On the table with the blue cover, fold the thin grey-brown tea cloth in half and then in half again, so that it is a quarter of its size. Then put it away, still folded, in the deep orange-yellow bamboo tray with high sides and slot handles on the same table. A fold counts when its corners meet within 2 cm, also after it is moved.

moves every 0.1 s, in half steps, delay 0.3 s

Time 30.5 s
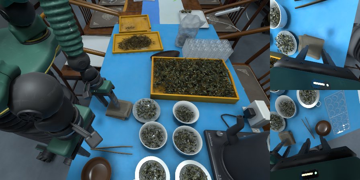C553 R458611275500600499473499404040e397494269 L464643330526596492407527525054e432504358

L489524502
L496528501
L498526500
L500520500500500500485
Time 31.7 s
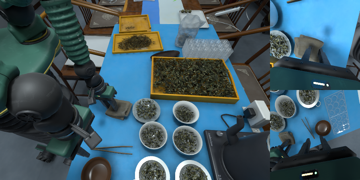C553 R457611275500600500473500404040e397494269 L464651329519598496406520526027e439511357

L500494500507500540497
L502494500509500540500
L500496500509500540496
L500496498509500538500
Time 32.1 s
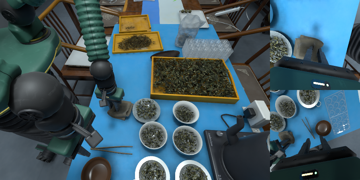C553 R458611275500600499473499404040e397494269 L466650329494600502404494526020e451522375

L500496500510500534492
L498496500506500523492
L494498499502500513494
L494500501501500504494
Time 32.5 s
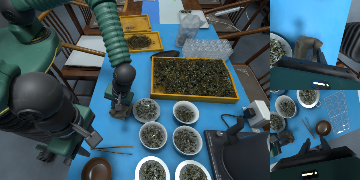C553 R458611275500600499473499404040e397493269 L467649329469595509409467525012e456536376

L494500501500500502494
L489490502499500496494
L481476504496500487495
L477452506494500477500
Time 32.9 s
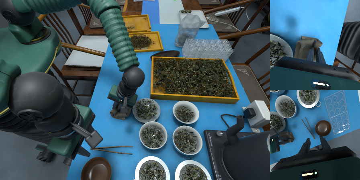C553 R458611275500600499473499404040e397493269 L467649329464593510410463524011e457539375

L477430506490500468500
L485416503489500461500
L496414501489500459500
L506420499491500464500e429408507
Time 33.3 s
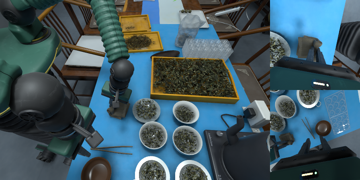C553 R458611275500600499473499404040e397493269 L464640330479598505406478525011e451522379

L513430496492500466500e434428504
L515444497493500472500e443446499
L513458496494502478500
L509474498496500487500
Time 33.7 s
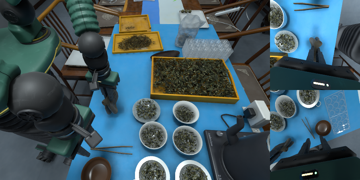C553 R458611275500600499473499404040e397494269 L464624330506600498404506526010e436501382

L502488498499500494500
hold
L500498502
hold
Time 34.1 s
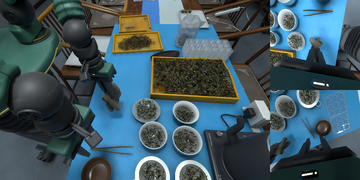C553 R458611275500600499473499404040e397494269 L466618329516599495405517526010e430495381

hold
hold
hold
L498496500498500498500
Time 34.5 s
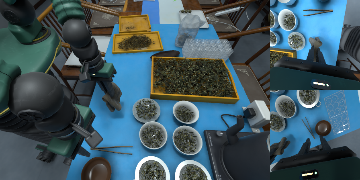C553 R458611275500600499473499404040e397494269 L466618329516599495405516526010e430495381

hold
hold
L500498502
hold
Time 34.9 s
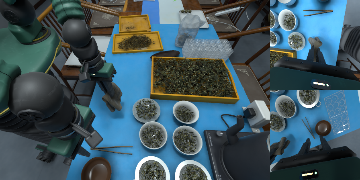C553 R458611275500600499473499404040e397494269 L466618329516599495405517526010e429495381

hold
hold
hold
hold
